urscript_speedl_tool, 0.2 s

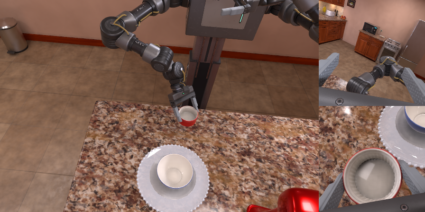R 165 800 619, 37 77 -52, -82 0 -58, 88. L 214 347 757, -97 7 -23, -24 -12 96, 110. Camera 956, 3 77 64, 100 -4 0

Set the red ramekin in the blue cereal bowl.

speedl(in_tool([0.117, 0.182, 0.102, -0.25, -0.01, 0.35]), a=5) # right
rq_move(81) # right
speedl(in_tool([0.000, 0.000, 0.000, 0.00, 0.00, 0.00]), a=5) # left
rq_move(0) # left
